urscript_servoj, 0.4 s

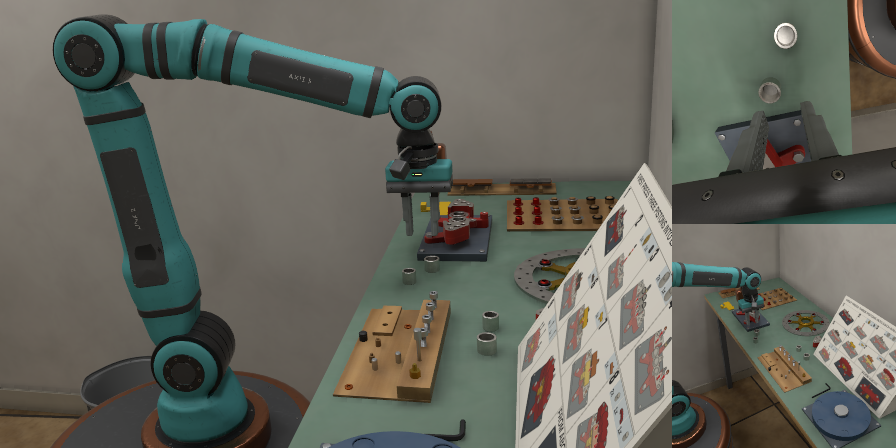R joints -2 -12 120 0 72 -81, 520 16 78, 0 1 -100, -99 13 0, 34. Camera 550 -1178 505, -15 94 -32, 99 12 -9
servoj([-0.0313, -0.2076, 2.0966, 0.0072, 1.2486, -1.4136])
rq_move(177)

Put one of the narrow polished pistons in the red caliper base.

servoj([0.0955, -0.2325, 2.1693, -0.0010, 1.2038, -1.5377])
